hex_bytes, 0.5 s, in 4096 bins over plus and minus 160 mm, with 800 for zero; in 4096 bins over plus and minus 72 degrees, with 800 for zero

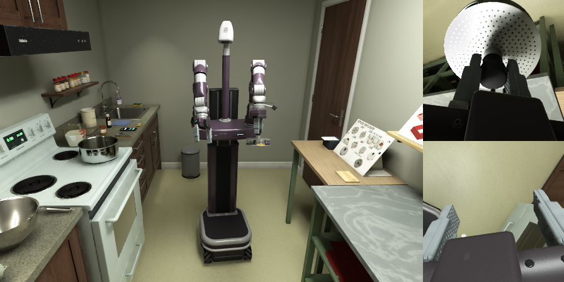R -46 522 1389, 7 86 -51, -65 -35 -68, 94. L 260 465 1380, 0 96 -27, 60 22 77, 30. Base. Camera 808, 0 35 94, 100 0 0

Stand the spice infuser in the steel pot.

81A7F28038008008000007E580F808800800800C3482C7467AA
